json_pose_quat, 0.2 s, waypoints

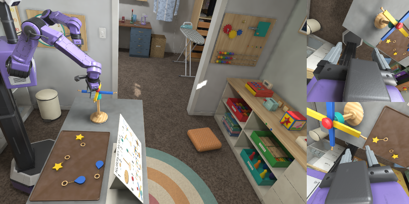R 425 -373 315, -9 28 -96, 10 -95 -29, 46. L 417 -50 452, 0 0 -100, 0 -100 0, 94. Base. Camera 230 -1433 992, 45 70 -56, 88 -47 12
{"right": {"position": [0.425, -0.373, 0.315], "rotation": [0.145, -0.987, -0.056, 0.039], "gripper": 0.046}, "left": {"position": [0.417, -0.050, 0.452], "rotation": [0.001, 1.000, 0.000, 0.000], "gripper": 0.094}, "base": [0.000, 0.000, 0.000]}

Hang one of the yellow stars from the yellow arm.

{"right": {"position": [0.365, -0.454, 0.231], "rotation": [0.135, -0.876, -0.463, -0.035]}, "left": {"position": [0.417, -0.051, 0.453], "rotation": [0.000, 1.000, 0.000, 0.000]}}
